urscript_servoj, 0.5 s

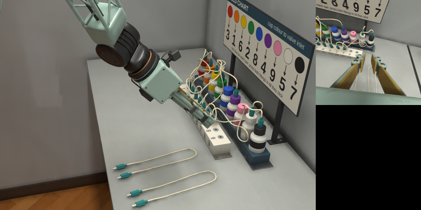R joints 46 18 131 -94 30 -54, 389 -605 1038, -2 -68 -73, -100 -4 7, 26. Torso joints 37. Base. Camera -421 -276 1630, 82 -20 -54, -24 -97 -1
servoj([0.7959, 0.3195, 2.2890, -1.6365, 0.5181, -0.9449])
rq_move(218)
set_torso([0.037])
set_base([0.000, 0.000, 0.0000])

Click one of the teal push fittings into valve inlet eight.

servoj([0.7743, 0.2674, 2.2638, -0.8702, 0.4536, -1.7050])
set_base([0.000, 0.000, 0.0001])
